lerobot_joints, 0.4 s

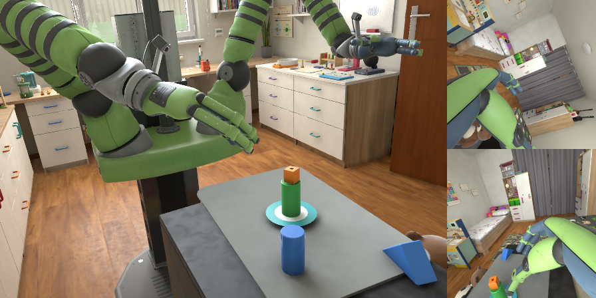R joints 28 30 43 107 -17 -2 22, 709 -74 175, 18 71 -68, 98 -5 21, 59, tips 15 4 146, 24 77 143, 6 77 144. L joints 36 -1 -7 134 115 61 -59, 536 414 258, 67 -73 9, -74 -66 14, 118, tips 15 27 141, 23 -110 144, 6 -110 144. Torso joints 444. Camera 1176 -299 364, -86 36 -36, 42 90 -8
{"right_j1.pos": 28.1, "right_j2.pos": 30.3, "right_j3.pos": 42.9, "right_j4.pos": 106.6, "right_j5.pos": -16.8, "right_j6.pos": -1.7, "right_j7.pos": 22.2, "right_grip.pos": 50, "right_thumb_x.pos": 14.9, "right_thumb_y.pos": 4.0, "right_thumb_z.pos": 145.5, "right_index_x.pos": 23.6, "right_index_y.pos": 77.5, "right_index_z.pos": 143.4, "right_middle_x.pos": 6.4, "right_middle_y.pos": 77.5, "right_middle_z.pos": 143.5, "left_j1.pos": 36.0, "left_j2.pos": -0.6, "left_j3.pos": -6.8, "left_j4.pos": 134.2, "left_j5.pos": 114.5, "left_j6.pos": 60.8, "left_j7.pos": -58.9, "left_grip.pos": 100, "left_thumb_x.pos": 15.1, "left_thumb_y.pos": 27.5, "left_thumb_z.pos": 140.9, "left_index_x.pos": 23.2, "left_index_y.pos": -110.2, "left_index_z.pos": 143.8, "left_middle_x.pos": 6.1, "left_middle_y.pos": -110.3, "left_middle_z.pos": 143.7, "t1.pos": 443.5}

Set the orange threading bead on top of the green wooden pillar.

{"right_j1.pos": 29.5, "right_j2.pos": 30.3, "right_j3.pos": 44.4, "right_j4.pos": 106.4, "right_j5.pos": -17.0, "right_j6.pos": -0.8, "right_j7.pos": 22.1, "right_grip.pos": 50, "right_thumb_x.pos": 15.0, "right_thumb_y.pos": 3.8, "right_thumb_z.pos": 145.5, "right_index_x.pos": 23.6, "right_index_y.pos": 77.6, "right_index_z.pos": 143.3, "right_middle_x.pos": 6.4, "right_middle_y.pos": 77.5, "right_middle_z.pos": 143.5, "left_j1.pos": 36.0, "left_j2.pos": -0.6, "left_j3.pos": -6.7, "left_j4.pos": 134.2, "left_j5.pos": 114.6, "left_j6.pos": 60.7, "left_j7.pos": -58.9, "left_grip.pos": 100, "left_thumb_x.pos": 15.1, "left_thumb_y.pos": 27.5, "left_thumb_z.pos": 140.9, "left_index_x.pos": 23.2, "left_index_y.pos": -110.2, "left_index_z.pos": 143.8, "left_middle_x.pos": 6.1, "left_middle_y.pos": -110.3, "left_middle_z.pos": 143.7, "t1.pos": 443.5}
